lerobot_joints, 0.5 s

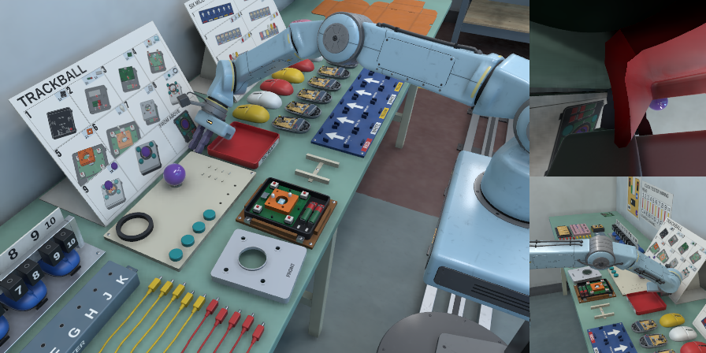R joints 16 83 20 46 15 64 55, 778 20 14, 20 69 -70, -96 27 0, 14. Torso joints 579. Camera 218 753 680, 34 -68 -65, -90 -44 0
{"j1.pos": 16.3, "j2.pos": 82.7, "j3.pos": 20.0, "j4.pos": 45.6, "j5.pos": 14.8, "j6.pos": 64.4, "j7.pos": 54.8, "grip.pos": 19, "t1.pos": 579.5}

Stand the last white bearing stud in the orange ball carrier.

{"j1.pos": 16.5, "j2.pos": 82.6, "j3.pos": 20.2, "j4.pos": 46.1, "j5.pos": 15.0, "j6.pos": 64.3, "j7.pos": 54.6, "grip.pos": 9, "t1.pos": 579.5}
